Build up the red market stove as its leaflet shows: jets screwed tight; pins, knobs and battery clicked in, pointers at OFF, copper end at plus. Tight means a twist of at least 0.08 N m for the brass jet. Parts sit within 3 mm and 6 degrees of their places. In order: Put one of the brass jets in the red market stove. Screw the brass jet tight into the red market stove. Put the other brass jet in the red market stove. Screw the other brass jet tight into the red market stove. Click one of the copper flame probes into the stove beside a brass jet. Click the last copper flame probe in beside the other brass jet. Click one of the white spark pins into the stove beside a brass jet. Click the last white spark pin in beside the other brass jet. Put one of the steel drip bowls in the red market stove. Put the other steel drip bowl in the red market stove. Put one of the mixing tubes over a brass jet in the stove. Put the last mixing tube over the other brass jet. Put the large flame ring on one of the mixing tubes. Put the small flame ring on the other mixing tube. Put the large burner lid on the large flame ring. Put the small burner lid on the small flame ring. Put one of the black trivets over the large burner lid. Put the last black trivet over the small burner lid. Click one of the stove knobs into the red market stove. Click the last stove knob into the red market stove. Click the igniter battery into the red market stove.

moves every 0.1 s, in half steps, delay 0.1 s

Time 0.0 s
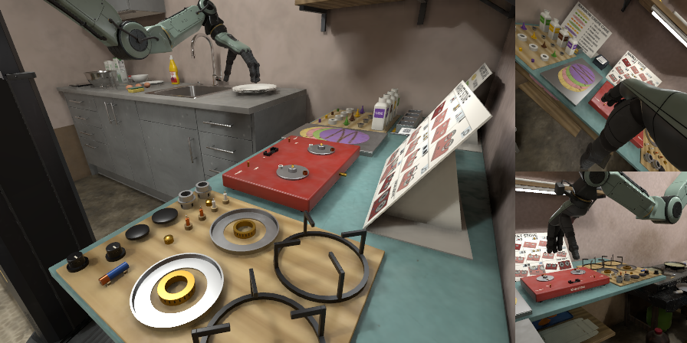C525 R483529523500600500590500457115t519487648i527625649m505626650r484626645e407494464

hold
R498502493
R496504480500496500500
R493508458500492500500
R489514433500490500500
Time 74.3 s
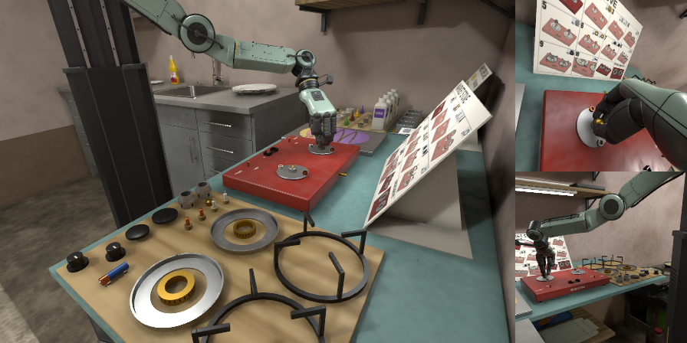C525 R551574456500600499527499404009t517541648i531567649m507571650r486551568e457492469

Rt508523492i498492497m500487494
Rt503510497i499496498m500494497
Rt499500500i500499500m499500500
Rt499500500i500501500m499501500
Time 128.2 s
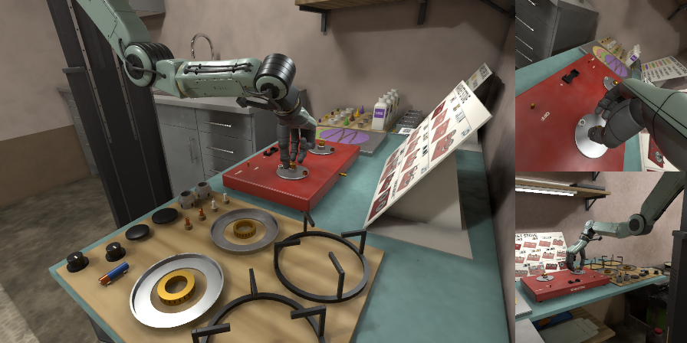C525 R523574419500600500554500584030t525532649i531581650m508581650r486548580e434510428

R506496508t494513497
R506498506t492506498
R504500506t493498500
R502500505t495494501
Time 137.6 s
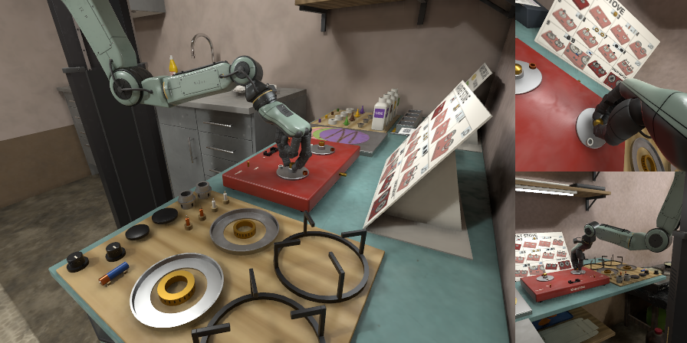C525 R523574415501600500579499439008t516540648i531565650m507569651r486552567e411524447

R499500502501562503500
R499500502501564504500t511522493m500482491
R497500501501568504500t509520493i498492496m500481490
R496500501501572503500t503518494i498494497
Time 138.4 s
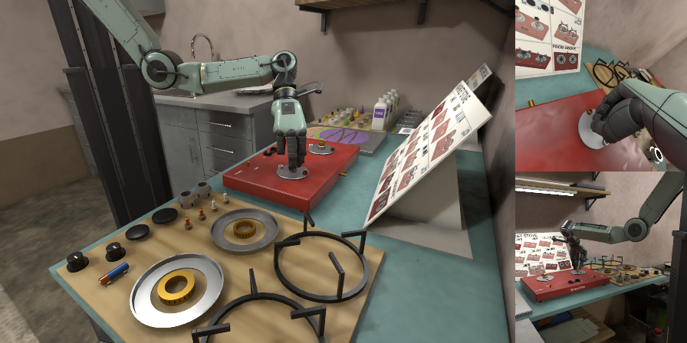C525 R524574415501600500493500400001t526546647i529560647m507571651r486552567e435513451

hold
R492500506t495515495i499494498
Rt495516494i499496498m495481490
Rt495515495i499497499m495482491
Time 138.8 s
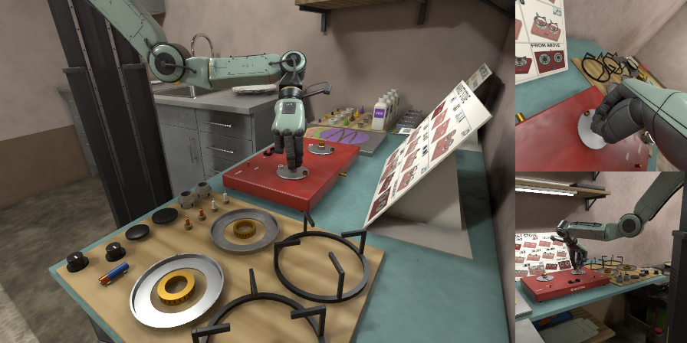C525 R524574414501600499478499403001t525544647i529558647m513571651r486552567e440510451

Rt498507498i500499500m498492497
Rt501499500i501500500m504499500
Ri500500499m502500500
Rt500498500i499500499m501500499
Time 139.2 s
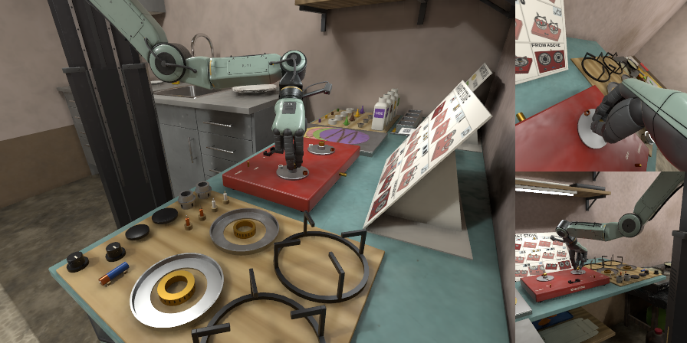C525 R524574415501600499478499403002t525544647i530559648m510572652r486552567e440510451

Ri499500500m500499499
Rt500498500i499501500m500500499
Rt499494500i500507500m500503498r500499502
Rt497490501i500513501m498508498r500498506
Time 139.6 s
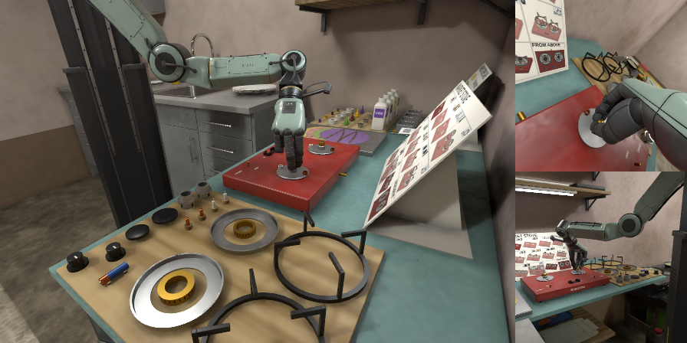C525 R524573415501600499478500403007t526542647i530561648m513575652r486552567e440510451

Rt495491501i501515501m498506497
Rt496495501i500519502m496503499r500499506
Rt497499500i500512501m497499499r500499506
Ri500503501m498498500r500499506
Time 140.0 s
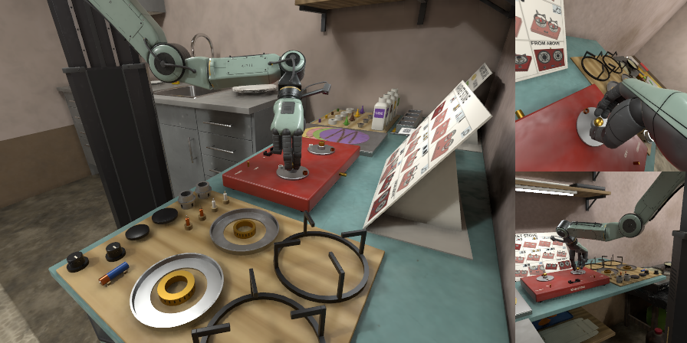C525 R523574415500600500478500403028t521533648i531577649m510582649r486550573e439510451

Rt499501500i500497500
Ri500496500
hold
Rm500499500
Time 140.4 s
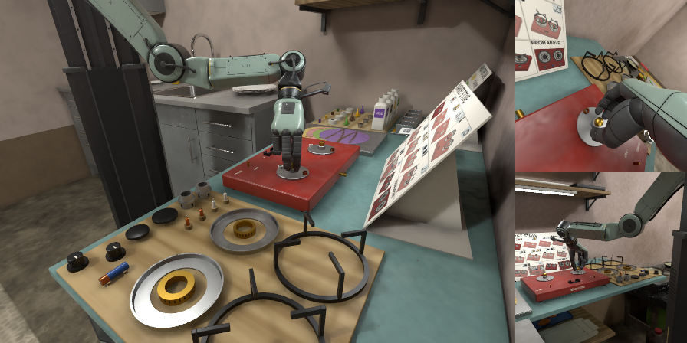C525 R523574415500600500478500402028t520533648i530580650m508580649r486549579e439510451

hold
R500492500
R500482500
R500476500
R498474499
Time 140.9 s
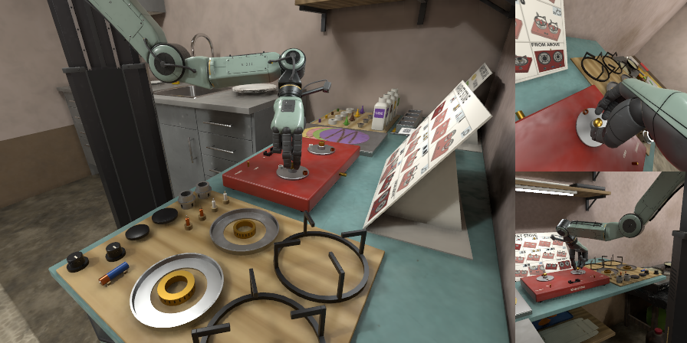C525 R523572415500600500478500402027t520533648i530580650m508579649r486549579e439510451

R500482500
R500494500
hold
hold
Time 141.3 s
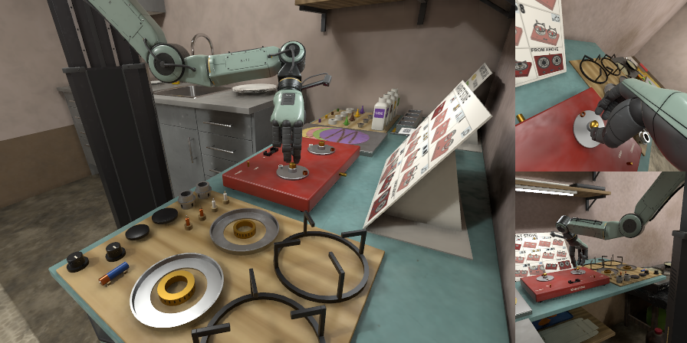C525 R523568415500600500478500402027t520533648i530580650m508579649r486549579e439510451

Rt499500500
Rt499493502i499509503m499494496
Rt499478503i496524504m498480480
Rt500464501i495536501m499476461
Rt501462497i494531497m501481451
Rt501473496i493522495m502492462
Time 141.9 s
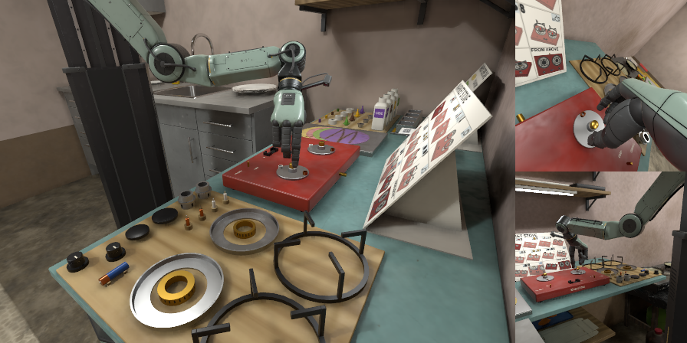C525 R523568415500600500478500402041t519520651i528596654m506565637r486549579e439510451

Ri494511496m501498483
Rm500499493
Rm500500497
R496500499t500502501i500499501
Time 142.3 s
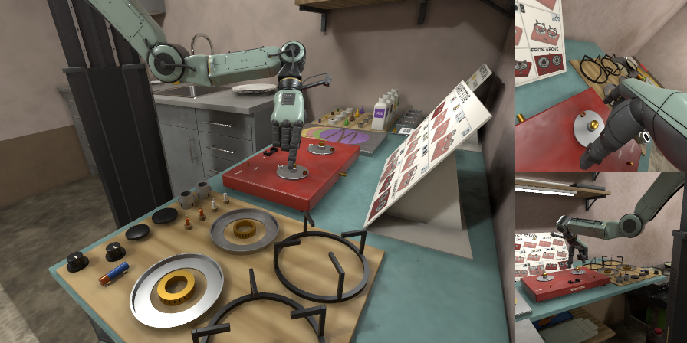C525 R523568415500600500478500402081t520487648i520624649m508552593r486549579e439510451

R490498492500494500500t500506501i500496500
R480496485500488500500t500509501i500493500
R462494476500480500500t500511501i500491500
R448494467500474500500t500510500i500490500
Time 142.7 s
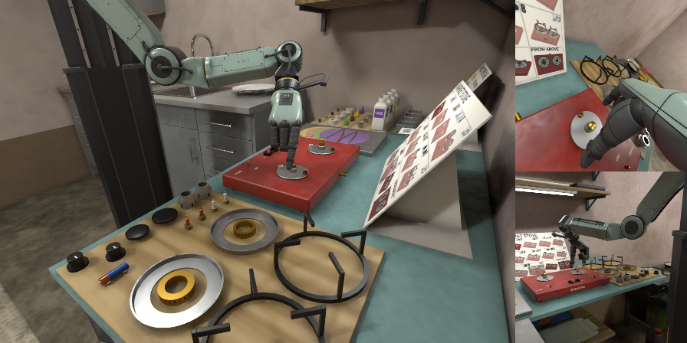C525 R521568414500600500482500402074t520491648i520617650m508552590r486549579e436512450

R441498463500468500500i500490500
R438502460500466500500t500504499i500489500
R438508460500466500500t499502498i499489500
R438512460500466500500t500506500i500489500
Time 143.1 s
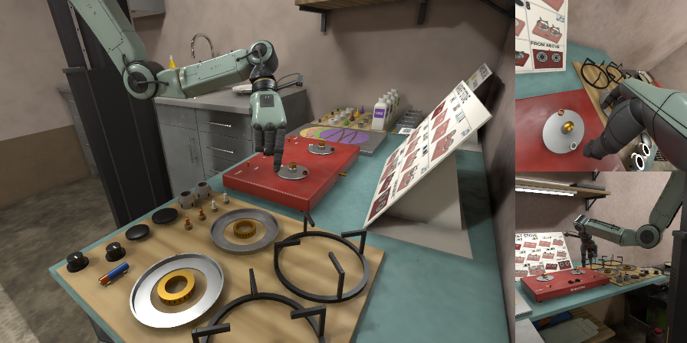C525 R508567406500600500505500400057t520502649i520604650m508552590r486549579e418522448

R436514457498466499500t500509500i500489500
R436516457498466499500t500511500i500489500
R438518460500466500500t499511500i500489500
R438516460500466500500t500511500i501489500
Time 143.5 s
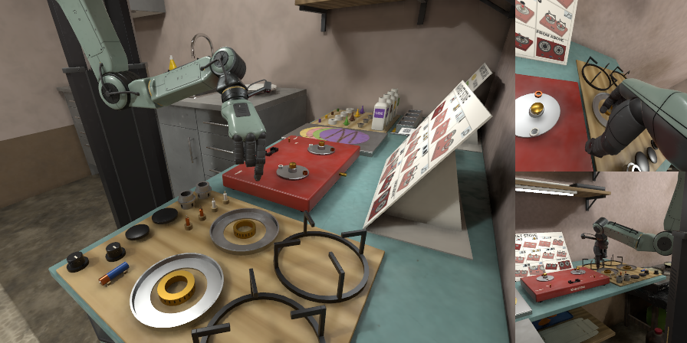C525 R495570397500600500531500405041t520511649i520590650m508552590r486549579e400527448

R436516459498466499500t500511500i501489500
R438516460498466499500t500511500i500495500
R438516460500466500500t500511500i500495500
R438516460500466500500t500511500i500498500
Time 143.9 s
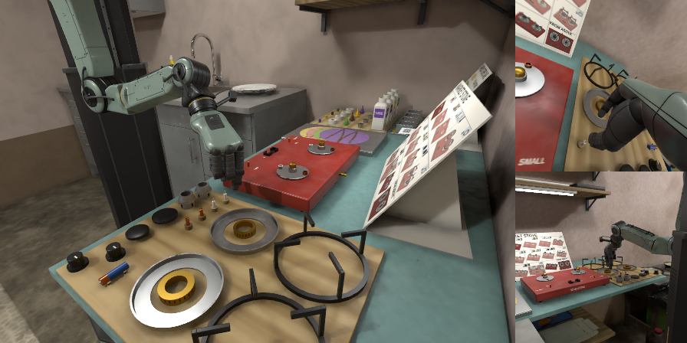C525 R481574388500600500555500417022t519524649i520578650m508552590r486549579e385529451

R443516464500468500500t500501500
R452514469498474499500t500507498i501491498m500500498r500500499
R466508476498482499500t500502500i500499500m500501500r500500501
R479506487500490500500t500502500i500499500
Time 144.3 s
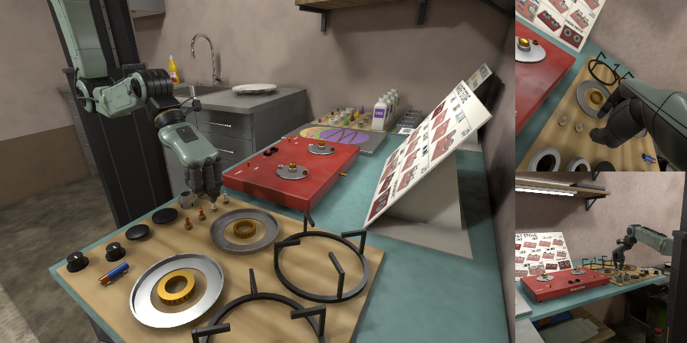C525 R468577380500600500574500432013t519531649i521575650m508552590r486549579e379530454

R491502495t501508499i501495499m500500499r500500499
R496502499499498502500t500501500i500502500m499500500r500499500
R500500500t500501500
Ri499506501m500500501r500500501
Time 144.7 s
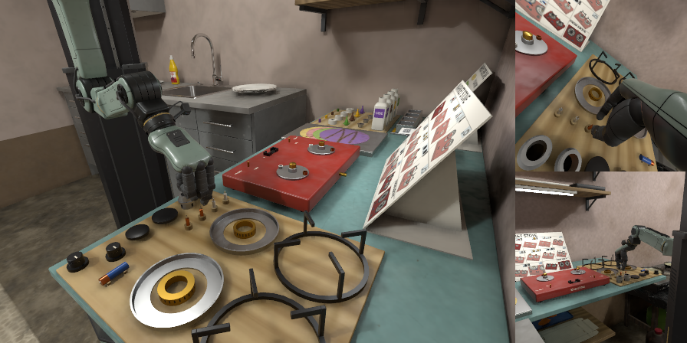C525 R465578378500600500577500436004t520538648i522570649m508552589r486549579e379530454

hold
hold
R500510500
R498522499
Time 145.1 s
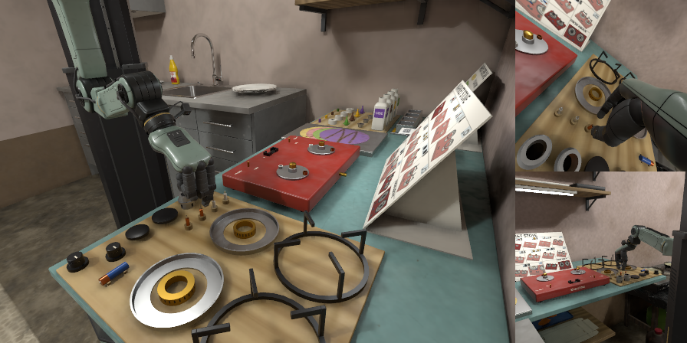C525 R466578378500600500577500436009t520536648i521575650m508553590r486549580e379530454

R498530499
R500534500501502498500
R500526500
R500514500500500500500
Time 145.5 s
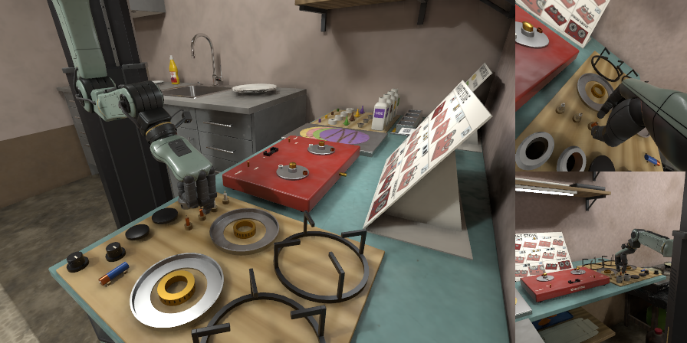C525 R465584378500600500577500436009t520536648i521575650m508553590r486549580e379530455

hold
hold
R500500500t500501500i500499500
Rt500505500i500496500
hold
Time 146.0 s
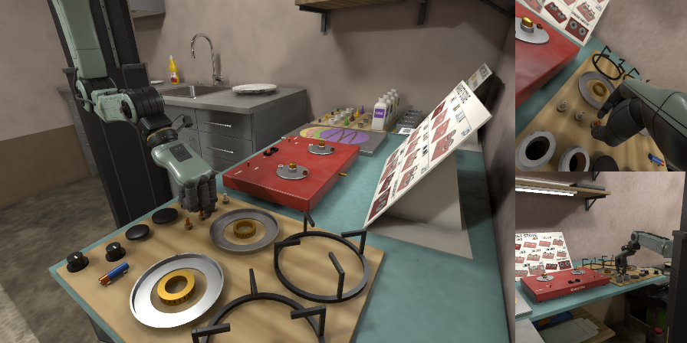C525 R466586378500600500577500436008t520536648i521575650m508553590r486549580e379530455

Ri501496500
Rt500504500i501496500
Ri501496500
Rt500504500i500496500
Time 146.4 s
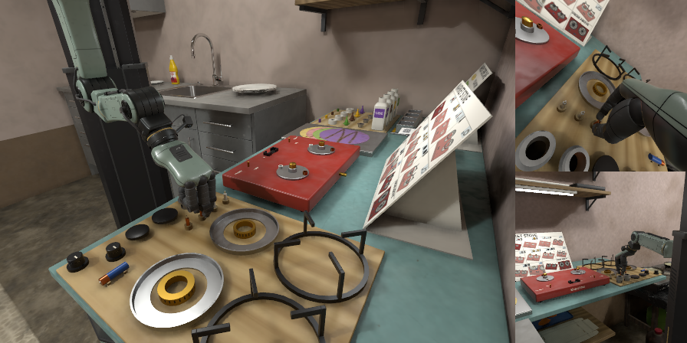C525 R465586378500600500577500436000t520542649i522570650m508553590r486549580e379530455

Rt500504500i500496500
Rt499500500i500499500
Rt500505498i501495498m500500499r500500499
Rt501510496i502490496m500499496r500500496
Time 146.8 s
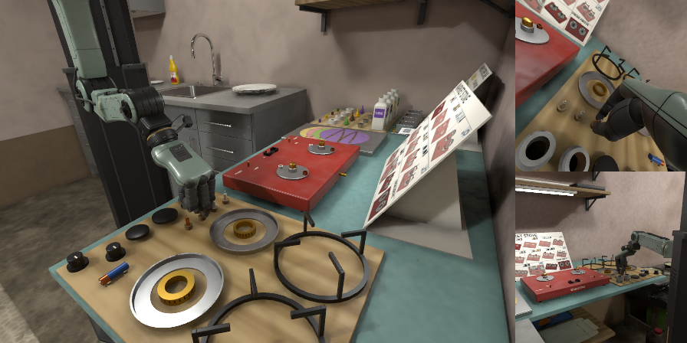C525 R465585378500600500577500436000t519543649i522568651m508553590r486549580e379530455

Rt502514495i502487495
Rm500500496r500500496
Rm500500496r500500497
R500494500m500500496r500500497
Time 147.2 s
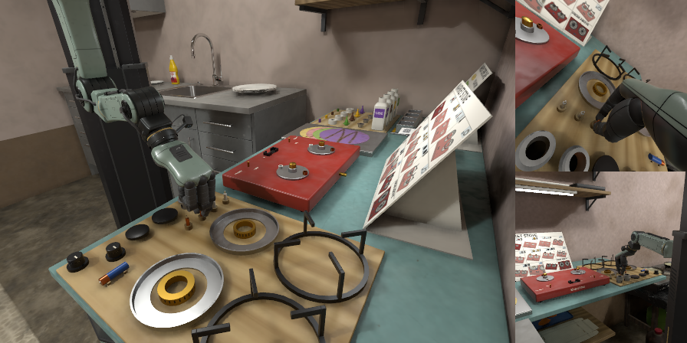C525 R465586378500600500577500436000t519545648i522566650m508552585r486549575e379530455

R500488500m500500496r500501497
R500480500m500500496r500501497
R500474500
R500476500m500500496r500501497
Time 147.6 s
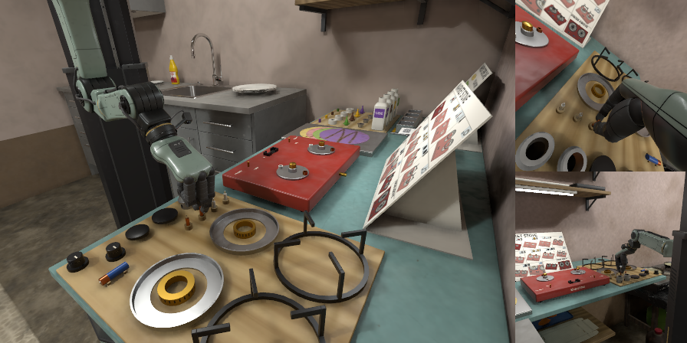C525 R465583378500600500577500436000t519545648i522566650m508552581r486550572e379530455

R500482500
R500490500
Rm500502498r500501498
hold
